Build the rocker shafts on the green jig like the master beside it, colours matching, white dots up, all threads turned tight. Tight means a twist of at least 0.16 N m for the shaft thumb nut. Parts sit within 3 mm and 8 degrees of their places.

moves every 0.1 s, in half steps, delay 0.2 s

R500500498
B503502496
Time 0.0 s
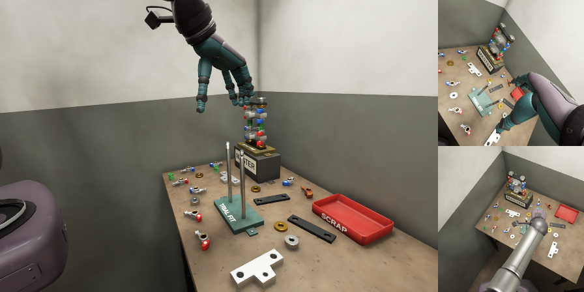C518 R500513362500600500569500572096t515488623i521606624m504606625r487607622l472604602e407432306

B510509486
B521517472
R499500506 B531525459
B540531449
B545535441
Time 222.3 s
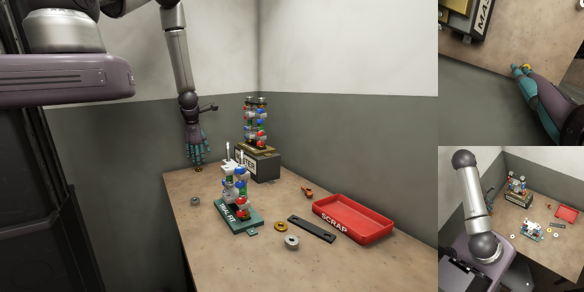C518 R474568477498559581507581441030t555604575i526644597m504654601r482642602l461621588e464429434

R555434510500516498500
R557434512500516498500
R557434512500516498500
R557434510501516496500
R559434511501516496500
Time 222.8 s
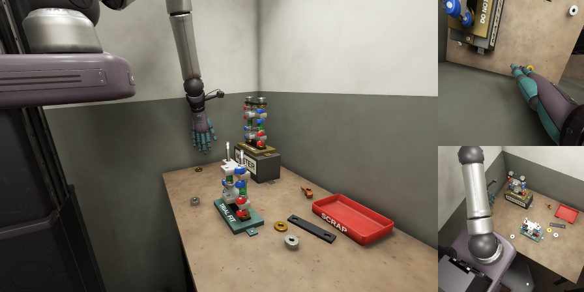C518 R484555479507559580502580441030t555604575i526644597m504654601r483642601l461621588e471419425

R559434509499518496500e519468461
R559432511500518498500e517470460
R559434511500518498500
R561434509500516498500
R563434509500516498500l500499501
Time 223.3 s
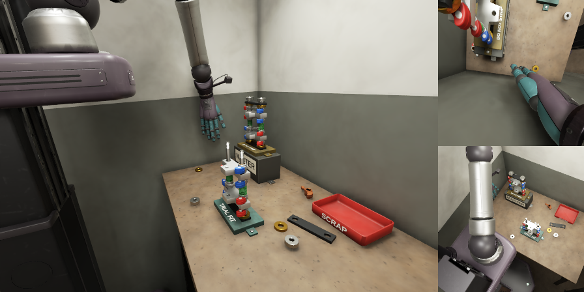C518 R496542482517559579497580440030t555604575i526644597m504654601r483642601l461621588e477413416

R567436510498516498500l499502497
R569438510499518496500e524492468
R573442511501518496500e524498470
R576446509501518496500e523502476
R579454510500516498500e521508483
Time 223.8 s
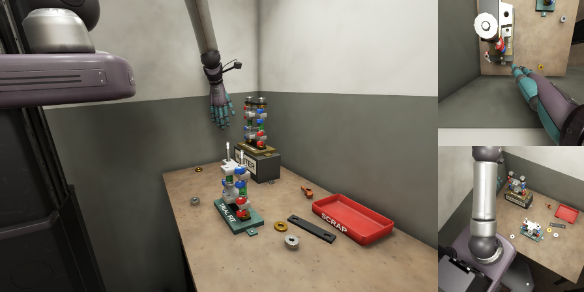C518 R510530484527559576491580440030t555604575i526644597m504654601r483642601l461620589e480409409

R586464509500516498500
R590480510500514498500l500502497
R596502509500512498500
R597526505500514498500
R595546503501518496500e544576514
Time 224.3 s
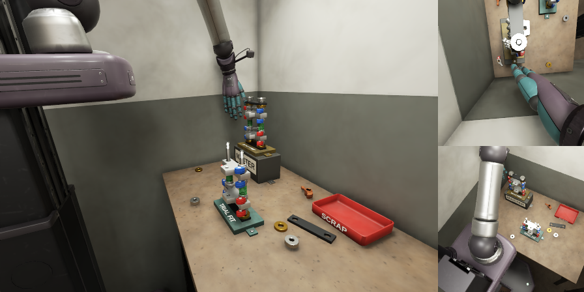C518 R526522487537559572486580442030t555604575i526644597m504654601r483642601l460621588e485411405

R590562498499526496500e537584523
R581574492499534494500
R572582486499542494500
R560588482497548491500
R553588479497552491500
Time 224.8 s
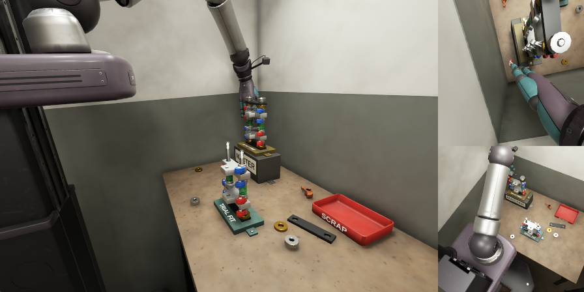C518 R546531488548559566479580444030t555604575i526644597m504654601r483642601l461620588e493425408

R542586479498552489500
R536582478499550492500
R528578479499546492500
R522574480499540494500
R517570483499532494500
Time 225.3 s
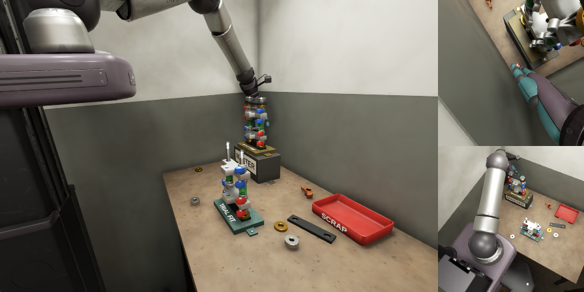C518 R558548484570556544465581452030t555604575i526644597m504654601r483642601l461620588e492442418

R513564486499524496500
R508554489500516498500
R503540492500510498500
R501524494
hold
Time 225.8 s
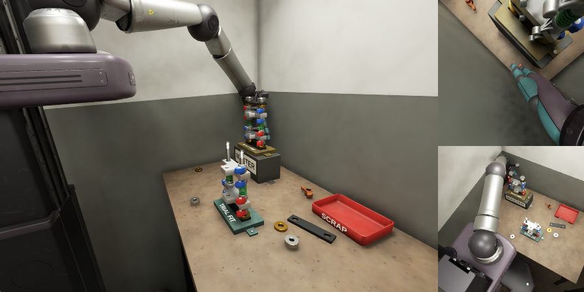C518 R562562480580554528458582460030t555604575i526644597m504654601r483642601l461621588e490459423

hold
R498498498
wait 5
R498496498
Rl500499501
Rl499502497
hold
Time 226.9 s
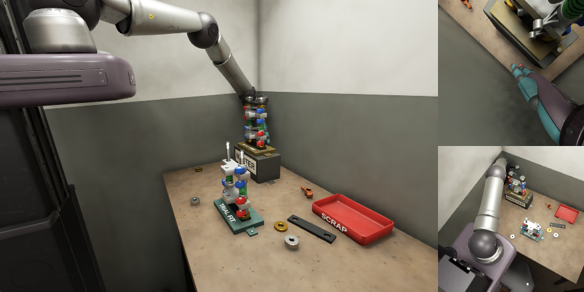C518 R562565480580554526458582461030t555604575i526644597m504654601r483642601l461620589e490463423

hold
R499500496
R499504496r500499500
R499508496r500503496
R499512496l500502497
R498512498
R498512498
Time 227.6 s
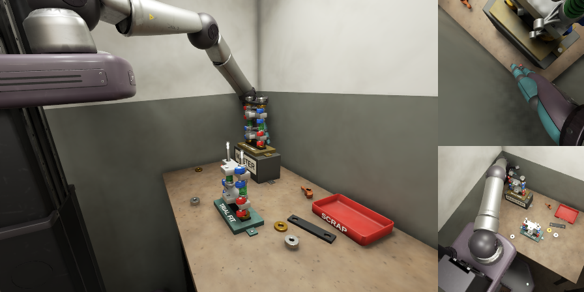C518 R562566480580554526458582461030t555604575i526644597m504654601r483641603l460621588e490463423

hold
hold
Rm501500500
R499498496
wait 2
R498498498
